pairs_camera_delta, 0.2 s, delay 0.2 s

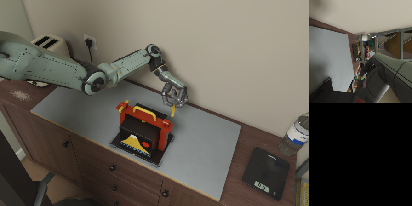R 88 22 1111, -9 100 2, 99 9 -15, 0, tips 22 41 128, 25 67 131, 8 54 76, -13 51 68. Base. Camera 1798, 7 -69 -72

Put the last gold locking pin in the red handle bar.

position x=-1 y=+3 z=-41 rotation rx=-1.5 ry=+10.5 rz=+11.1 grip=-1 thumb thumb_x=+1 thumb_y=+6 thumb_z=-2 index index_x=+1 index_y=-7 index_z=-3 middle middle_x=+0 middle_y=+0 middle_z=+0 ring ring_x=+0 ring_y=+0 ring_z=+0 | base forward=+0 left=+0 turn_left=+0.0
